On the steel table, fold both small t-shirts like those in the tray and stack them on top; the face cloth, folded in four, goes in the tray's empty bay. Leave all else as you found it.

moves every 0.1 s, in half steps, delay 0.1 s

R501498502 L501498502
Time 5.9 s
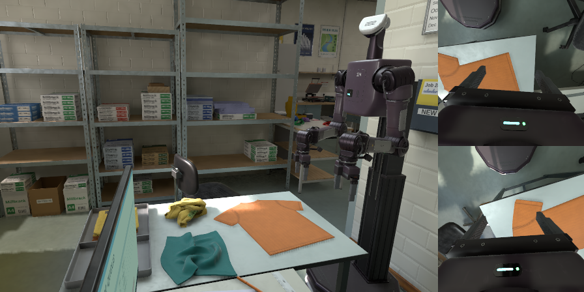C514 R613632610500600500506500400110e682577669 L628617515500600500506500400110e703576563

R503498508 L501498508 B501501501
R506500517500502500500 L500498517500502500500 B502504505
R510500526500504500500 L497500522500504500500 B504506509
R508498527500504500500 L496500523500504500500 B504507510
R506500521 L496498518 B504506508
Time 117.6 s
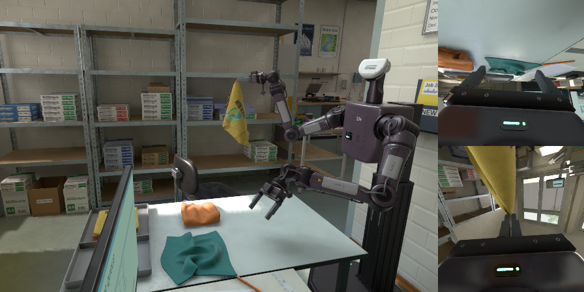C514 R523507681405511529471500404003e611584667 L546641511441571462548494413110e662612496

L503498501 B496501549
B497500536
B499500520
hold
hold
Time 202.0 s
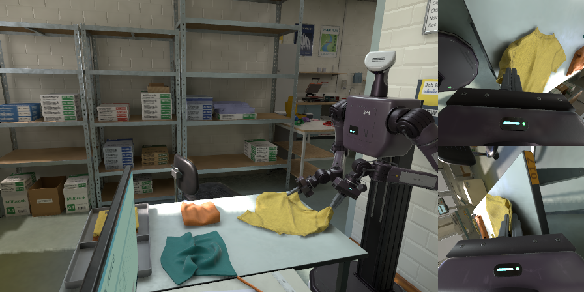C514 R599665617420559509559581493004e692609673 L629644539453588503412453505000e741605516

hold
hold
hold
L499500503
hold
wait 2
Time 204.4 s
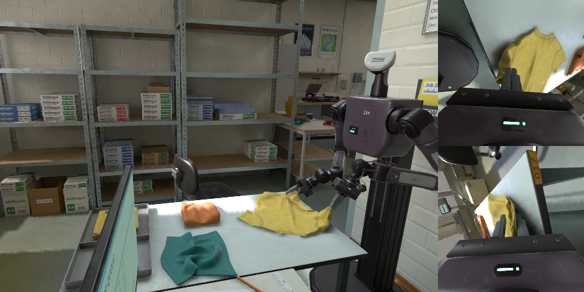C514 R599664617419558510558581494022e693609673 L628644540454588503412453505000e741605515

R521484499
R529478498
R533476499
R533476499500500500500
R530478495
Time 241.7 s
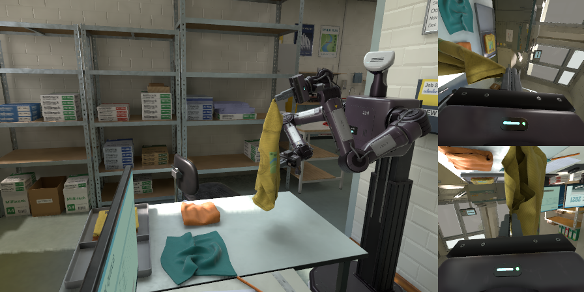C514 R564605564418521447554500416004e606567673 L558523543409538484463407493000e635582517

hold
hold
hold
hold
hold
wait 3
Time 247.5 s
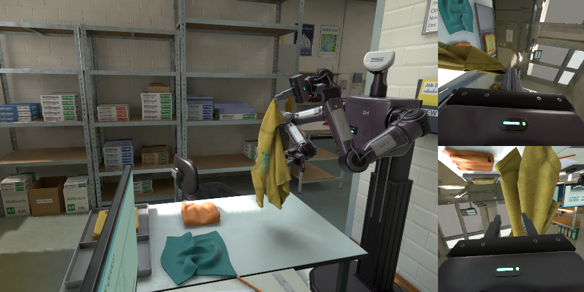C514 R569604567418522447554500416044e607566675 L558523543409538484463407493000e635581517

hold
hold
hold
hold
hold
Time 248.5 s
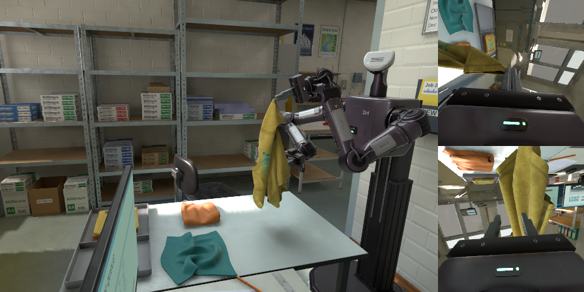C514 R569604567418522447554500416044e607566675 L558523543409538484463407493000e635581517

hold
hold
hold
hold
hold
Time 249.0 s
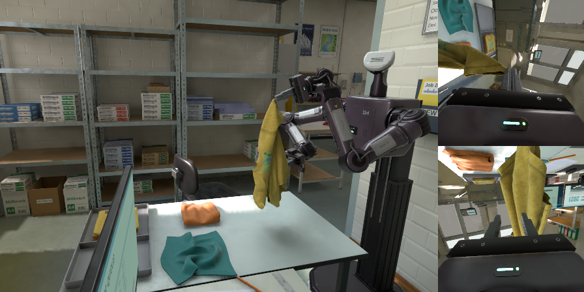C514 R569604567418522447554500416044e607566675 L558523543409538484463407493000e635581517

hold
hold
hold
hold
hold
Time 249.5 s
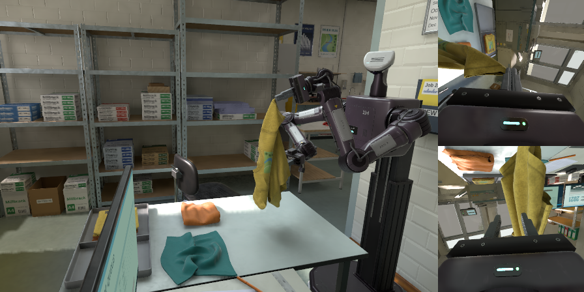C514 R569604567418522447554500416044e607566675 L558523543409538484463407493000e635581517

hold
hold
hold
hold
hold
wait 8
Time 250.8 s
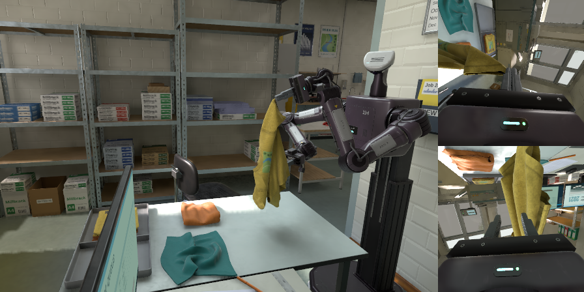C514 R569604567418522447554500416044e607566675 L558523543409538484463407493000e635581517

hold
hold
hold
hold
hold
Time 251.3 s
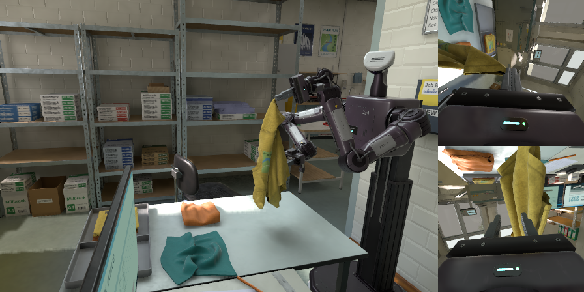C514 R569604567418522447554500416044e607566675 L558523543409538484463407493000e635581517

hold
hold
hold
hold
hold
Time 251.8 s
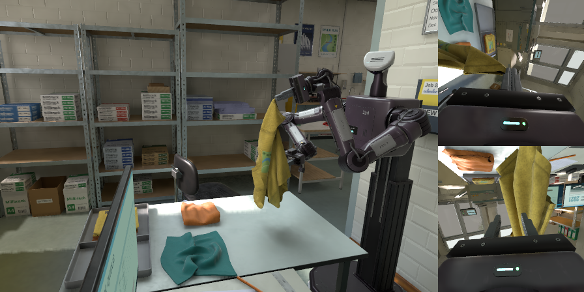C514 R569604567418522447554500416044e607566675 L558523543409538484463407493000e635581517

hold
hold
hold
hold
hold
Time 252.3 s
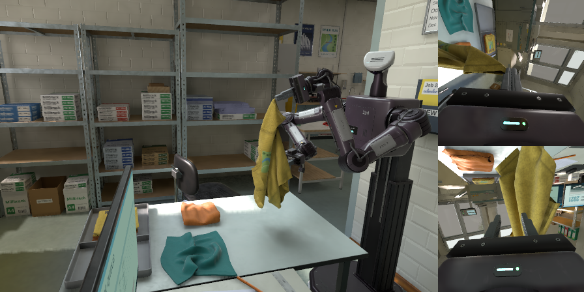C514 R569604567418522447554500416044e607566675 L558523543409538484463407493000e635581517

hold
hold
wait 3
R506498500500500500493
R513498500498502501500
R522500501
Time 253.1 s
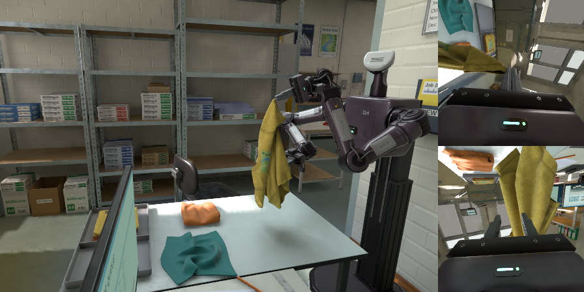C514 R570603568418521448554500416044e607566675 L558523543409538484463407493000e635581517

R531498497501504502500
R535498491e500538464
R539498486499506503500e507558459
R536498483497508503500e515570454
R532498478499508504500e534584458
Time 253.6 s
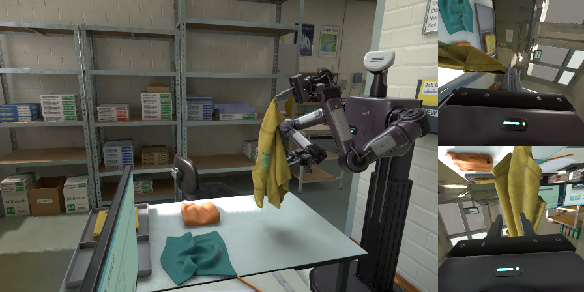C514 R579603565415520451550500413037e609580665 L558523543409538484463407493000e635581517

R528498466499508504500e563608462
R526498461498510505500e584618457
R523500453498512505500e589602440
R523500445499512504500e583580425
R518500444499510503500e570558424
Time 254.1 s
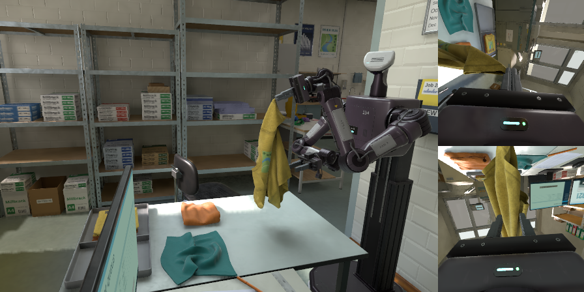C514 R585603553410516459541501409037e630607650 L558523543409538484463407493000e635581517

R513500448497510503500e558540430
R507500455e544524446
R502500463e536514464
R499500473e525510476
R497500480500500500500e517506481
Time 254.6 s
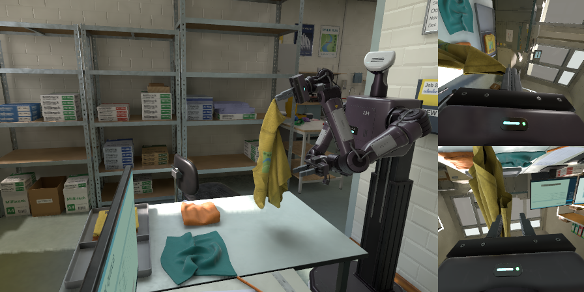C514 R586604542408514464537500407037e641614637 L558523543409538484463407493000e635581517

R497500486e514504486
R499498492e512504493
R501498496e508502499 L503498501
hold
hold
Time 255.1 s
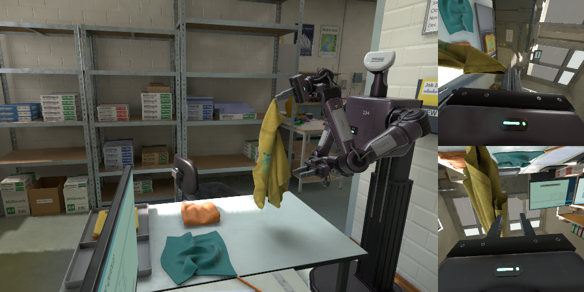C514 R585604539408515464537500407037e645615634 L558523543409538484463407493000e635581517

hold
hold
hold
R501498504
R499498504
hold
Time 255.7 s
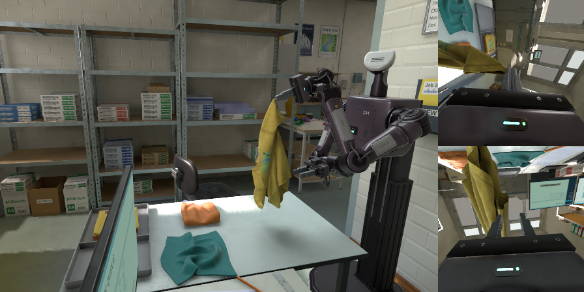C514 R585604539408515464537500407037e645615634 L558523542409538484463407493000e635581517

hold
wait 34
R502500506
R502500510e512506509
R498502513e517508513
R495502515e514506516
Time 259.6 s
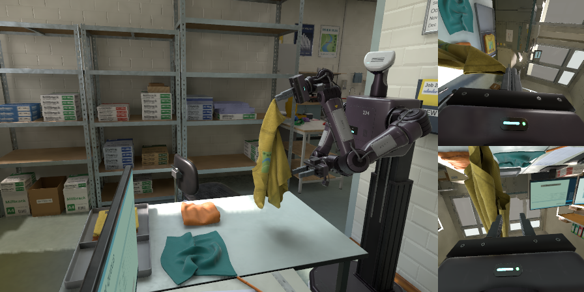C514 R584604540408515464537500407037e646616635 L558523543409538484463407493000e635582517

R491502510e510504511
R487504505e508502505
R483502500e507502502
R480502497e503500497
R481502494e498500494
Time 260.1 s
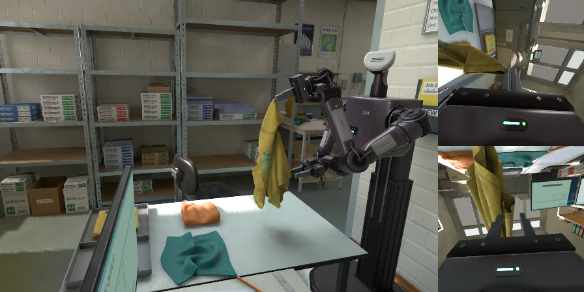C514 R580605542408514464537500407037e649617637 L558523543409538484463407493000e635581517

R483502493
R489500493
R494498496
R497498499
hold
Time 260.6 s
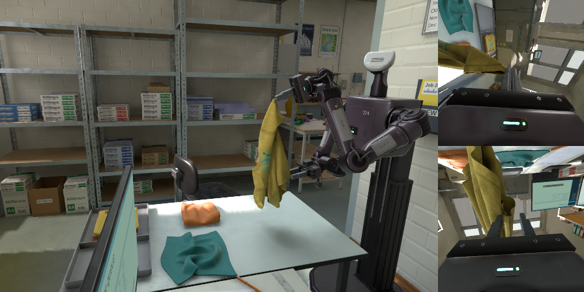C514 R576606540408515464537500407037e649617636 L558523543409538484463407493000e635582517

hold
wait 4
R501498502500500500494
hold
R500498500
R500500500
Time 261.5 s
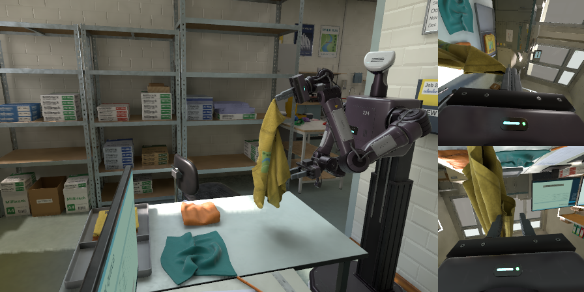C514 R576606540408515464537500407037e648617636 L558523543409538484463407493000e635582517

R500500500500500500494
R500498500501500502494
R502498499501500502494
R503498501500500500494
R503498501500500500494
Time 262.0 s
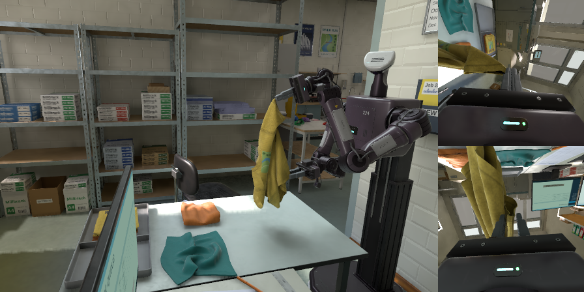C514 R575606540408514464537501407019e648617636 L558523543409538484463407493000e635582517

R503498501500500500494
R503500501498500501494
R501498502498500501495
hold
R503498501500500500497
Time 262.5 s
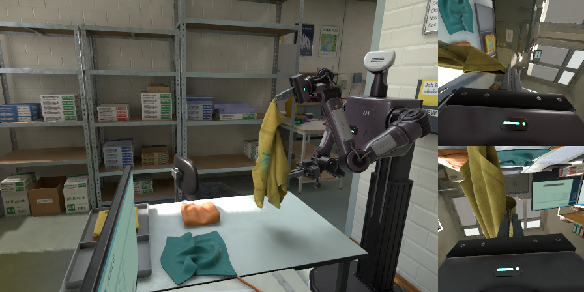C514 R575606540408514464537500407007e648617636 L558523543409538484463407493000e635582517

hold
hold
hold
R503498501500500500497
hold
hold
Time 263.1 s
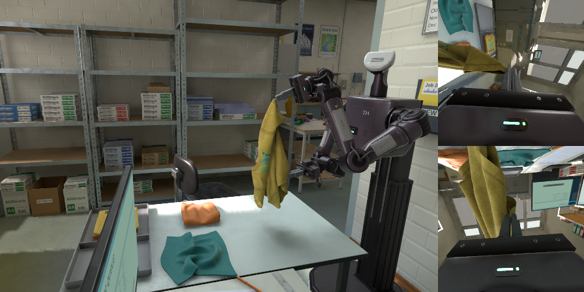C514 R575606540408514464537500407002e648617636 L558523543409538484463407493000e635582517

R501498504502500499504
R500498506
R500496513503500501500 L502498499
R500496519507498502500 L499498498
R501494525509498501500 L499500496
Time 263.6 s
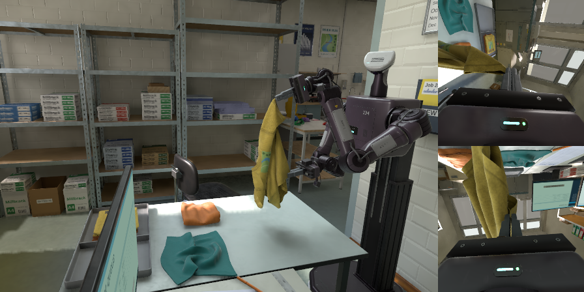C514 R575606542408515464537502407003e648617637 L558523542409538484463407493000e635582517

R498492530509498501500 L498500494
R498490535511498500500 L497500492
R498490541515498501500 L495500493500502500500
R498486548518498502500e484492538 L493500492
R495484551518498502500 L491500493
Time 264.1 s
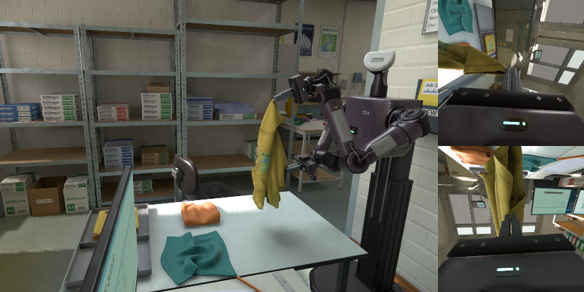C514 R574603553409519464539515409003e646616647 L556524540409538485463407494000e635583518

R494482553518498502500 L490502491
R492480554520498501500 L489502487
R491478552524496502500 L489502487501502502500
R487476552526496501500 L487504488
R479474552529496502500e472476540 L484504486500502500500
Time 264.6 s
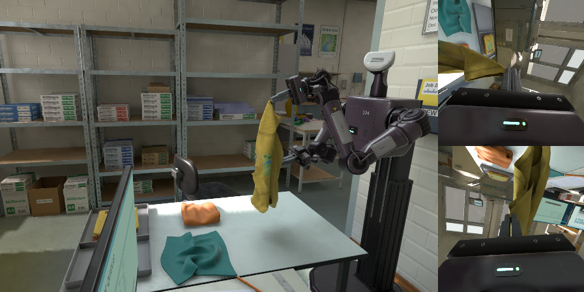C514 R572599566410525465542532415003e644613657 L552525537408537486463407494000e636583518

R470472553529496502500e467470544 L483504487
R461472552529496502500 L480506486500502500500
R456470550530496502500 L477506485
R452466545530494502500 L478506487500502500500
R452464543529494502500 L480506486
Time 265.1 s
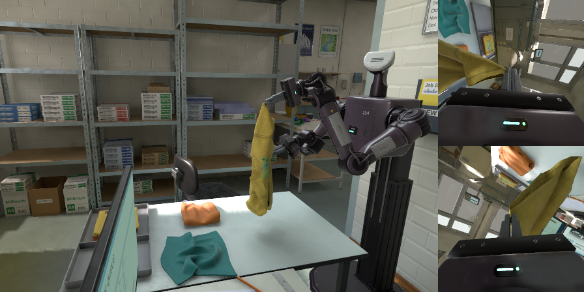C514 R561591580411533469545555429003e636605669 L545527533408538488463407494000e636584520

R453464540529494502500 L480508486499502498500
R452464537529494502500 L477508485
R451466530529496502500 L477506485
R454466525529496502500 L480506486
R455464523529496502500 L480508486500502500500
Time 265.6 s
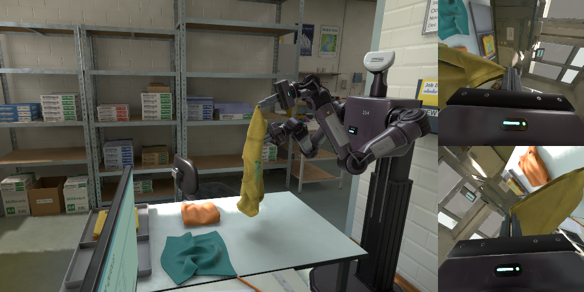C514 R547582591412540475547572449003e641609666 L538529530409539489461408495000e636584521

R455462523527496503500 L480508486
R456458520527496503500 L481506488500502500500
R456458518526494501500 L481506490500502500500
R455458516526496501500 L481506490
R454458514525496504500 L481508488500502500500
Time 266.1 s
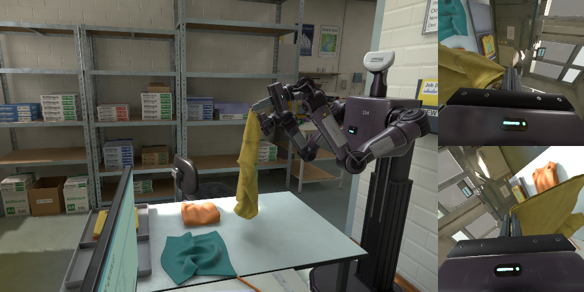C514 R532570597412545483548584474002e630608649 L531532526409539490461408496000e635583521

R455458516525496504500 L483508487
R458460513524496502500 L484506491
R463462509520496501500 L486506490500502500500
R468466505518496502500 L486506490e495496510
R473470501516498503500 L489504493
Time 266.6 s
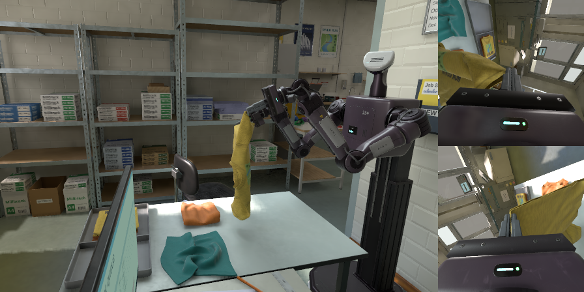C514 R521561601412547489547588492002e620601645 L526535524409540492460408497000e634582522

R477474502513498502500 L492502496500500500500
R482478502511498500500 L494502496
R487482500509498501500 L496502495
R494488500
R497492499503500501500
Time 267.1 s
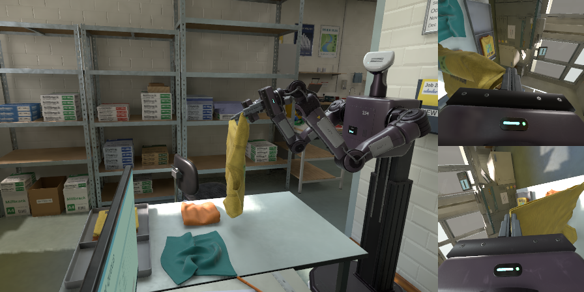C514 R515555601412547492547588503002e613594644 L523536523409540492460408497000e634581522

L502498499
L502498499
hold
hold
hold
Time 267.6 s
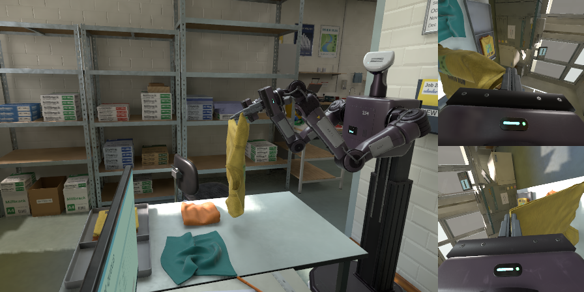C514 R515555601412547493547588504002e613593644 L523536523409540492460408497000e634581522

hold
R504498499
hold
hold
hold
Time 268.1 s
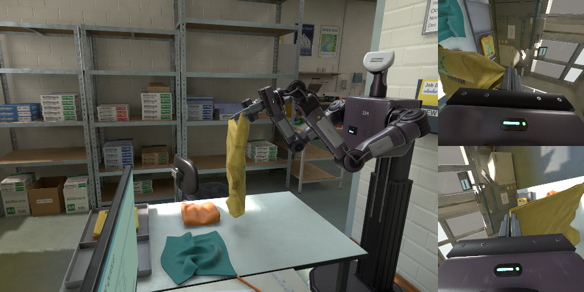C514 R515555601412547493547588504002e613593644 L523536523409540492460408497000e634581522

hold
hold
hold
hold
hold
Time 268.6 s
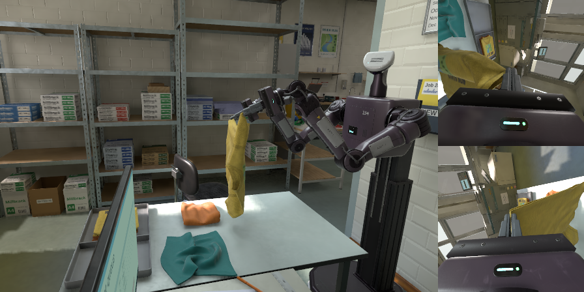C514 R515555601412547493547588504002e613593644 L523536523409540492460408497000e634581522

hold
hold
hold
hold
hold
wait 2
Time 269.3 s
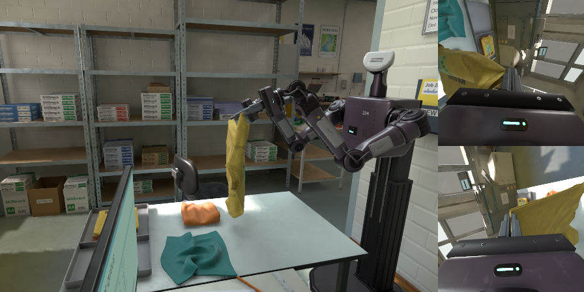C514 R515555601412547493547588504002e613593644 L523536523409540492460408497000e634581522

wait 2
R503498497 L503500497
R504500494 L504502494
R503504490 L505508490
R503508486502500499500 L505510485502500499500
R505510483501500497500 L506514481
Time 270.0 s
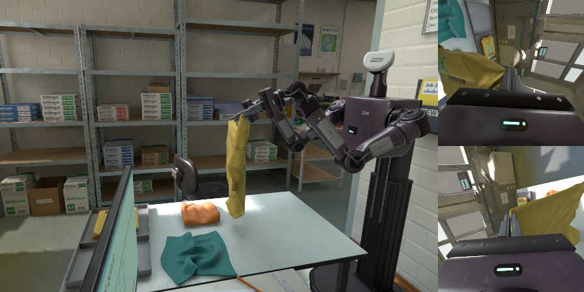C514 R515556599412547493547588504002e612593645 L523538521409541492460409496000e634582522

R505512479 L507520478499500498500
R504516477501500497500 L508526476499500498500
R505520479501500496500 L510526480
R510524486501500496500 L514530486501500497500
R516528492500500494500 L520532491500500494500
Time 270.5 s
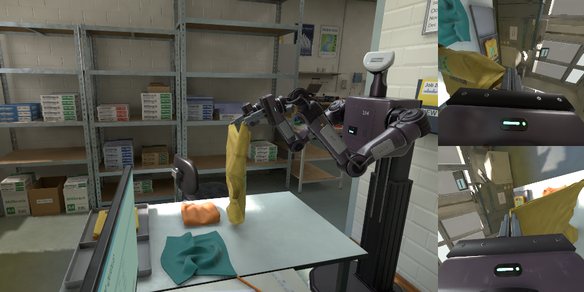C514 R515562594414550494550586504002e612593644 L525545515410542492458409496000e637587522

R526530497500500494500 L531532497499500492500
R538532499502498493500 L540530500502500493500
R549532501502500493500 L549532499502500493500
R556532501501500491500 L553530500500500494500
R558534502501500491500 L556530503502500493500
